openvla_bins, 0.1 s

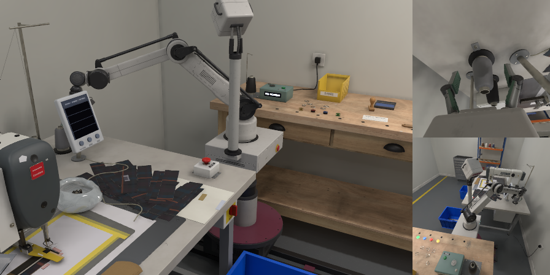R -681 -47 1987, -21 97 9, 79 22 -57, 100. Base. Camera 1604, 0 -93 -38

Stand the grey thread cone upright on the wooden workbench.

123 133 123 127 128 128 197 128 128 128
